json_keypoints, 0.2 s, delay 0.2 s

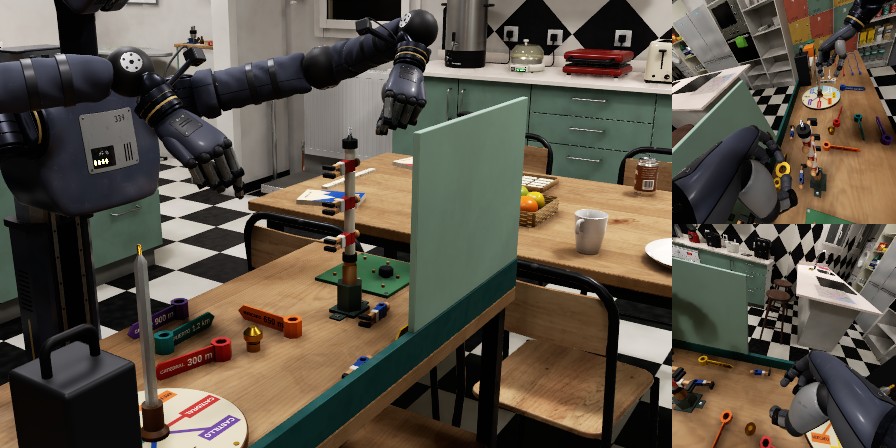R 561 -130 292, 7 40 -91, 98 -17 0, 17, tips 15 24 124, 15 70 125, 7 44 74, -10 40 66, -21 39 60. L 607 220 321, -25 -19 -95, -59 81 0, 8, tips 18 -30 107, 18 -62 108, 7 -45 63, -10 -42 56, -22 -42 51. Base. Camera 1373 -966 600, -56 77 -30, 81 59 0
{"right": {"points": [552.4, -177.9, 401.9, 542.1, -126.7, 292.2, 578.9, -133.2, 292.1], "thumb": [14.7, 24.2, 124.1], "index": [15.0, 69.6, 125.5], "middle": [6.6, 43.5, 74.1], "ring": [-9.8, 39.8, 65.9], "little": [-21.5, 39.2, 59.7]}, "left": {"points": [636.5, 242.2, 434.9, 598.2, 231.3, 320.8, 615.0, 208.4, 320.9], "thumb": [17.6, -30.1, 106.7], "index": [17.9, -62.1, 108.1], "middle": [6.6, -45.1, 62.7], "ring": [-10.0, -42.0, 56.2], "little": [-22.0, -42.3, 50.9]}, "base": [0.0, 0.0, 0.000]}

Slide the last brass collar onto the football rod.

{"right": {"points": [552.1, -178.2, 402.4, 542.0, -126.9, 292.8, 578.6, -133.4, 292.7], "thumb": [14.6, 24.0, 124.1], "index": [14.9, 69.4, 125.4], "middle": [6.5, 43.2, 73.8], "ring": [-9.9, 39.9, 66.0], "little": [-21.3, 39.2, 59.7]}, "left": {"points": [621.7, 182.6, 479.0, 585.8, 168.4, 364.9, 597.7, 152.3, 365.0], "thumb": [17.6, -35.2, 104.2], "index": [19.2, -54.7, 104.7], "ring": [-10.5, -41.5, 56.8], "little": [-21.6, -42.3, 50.7]}, "base": [-0.2, 0.0, 0.000]}
